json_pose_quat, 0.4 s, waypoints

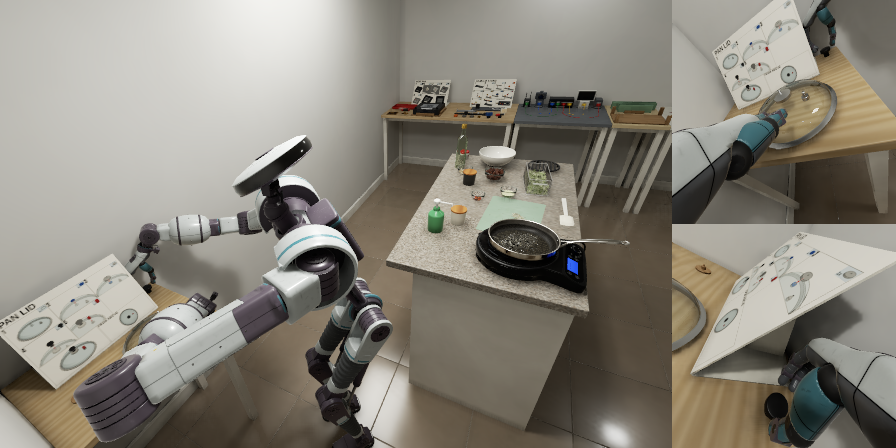R 764 -512 890, -1 0 -100, 95 30 -1, 53, tips 22 21 153, 34 95 155, 9 95 154. L 528 -59 878, 0 0 -100, -92 38 0, 35, tips 72 -128 91, 38 -177 120, 7 -190 125. Base. Camera 162 872 1861, -21 -82 -54, -95 31 -10
{"right": {"position": [0.764, -0.512, 0.890], "rotation": [0.003, -0.592, -0.806, 0.002], "gripper": 0.053, "thumb": [0.022, 0.021, 0.153], "index": [0.034, 0.095, 0.155], "middle": [0.009, 0.095, 0.154]}, "left": {"position": [0.528, -0.059, 0.878], "rotation": [0.002, -0.555, 0.832, 0.000], "gripper": 0.035, "thumb": [0.072, -0.128, 0.091], "index": [0.038, -0.177, 0.120], "middle": [0.007, -0.190, 0.125]}, "base": [0.000, 0.000, 0.000]}

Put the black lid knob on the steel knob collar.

{"right": {"position": [0.764, -0.512, 0.874], "rotation": [0.002, -0.592, -0.806, 0.002], "thumb": [0.021, 0.021, 0.153], "index": [0.034, 0.094, 0.155], "middle": [0.009, 0.094, 0.154]}, "left": {"position": [0.528, -0.058, 0.877], "rotation": [0.001, -0.555, 0.832, 0.001], "index": [0.038, -0.177, 0.119]}, "base": [-0.001, 0.000, -0.001]}
